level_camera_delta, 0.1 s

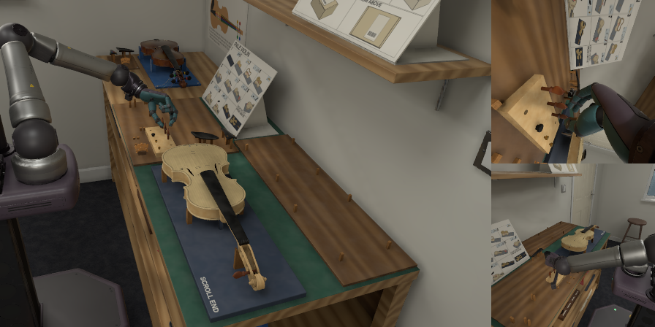R -235 694 1398, 37 64 -67, 90 -6 44, 20, tips 15 30 125, 24 64 125, 6 64 126, -10 40 66, -22 39 60. Base. Camera 775, 4 52 86, 100 -8 0

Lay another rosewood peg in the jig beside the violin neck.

R500500498500500500499t500500500i500500500m500500500l500500500 B500500500
